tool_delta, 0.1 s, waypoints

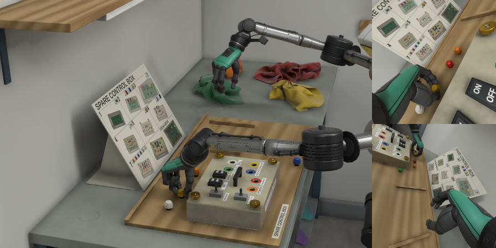R 131 713 2038, 0 100 1, -77 1 -63, 37, tips 15 21 124, 23 72 125, 6 73 125, -10 40 66, -21 39 60. L -28 864 1571, 1 100 0, 67 -1 -74, 18, tips 15 -32 124, 24 -65 125, 6 -65 125, -9 -40 65, -21 -39 59. Base. Camera 898, -1 38 92, 100 2 0

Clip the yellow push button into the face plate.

R500501500500500501501t500500500i500500500m500501500r500500500l500500499 L500500490500500499485t501488497i499506499m500504498r500500495l501500497 B500500500
